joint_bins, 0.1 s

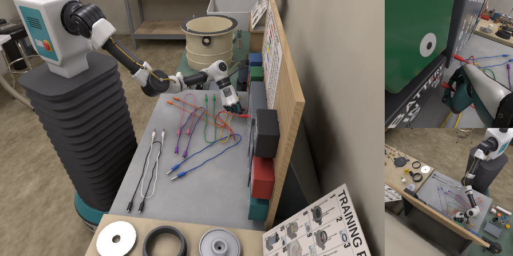R joints 13 38 65 -5 -90 141, 344 -672 823, 26 -34 -90, -82 -58 -2, 1, tips 20 35 106, 18 57 108, 7 46 62, -10 44 54, -23 42 50. Torso joints 379. Base. Camera -604 -1084 1583, 62 46 -64, 56 -83 -5

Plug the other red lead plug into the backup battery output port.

129 128 128 127 127 128 0 128 128 128 128 128 128 128 128 128 128 128 129 128 128 128 128 128 128 128
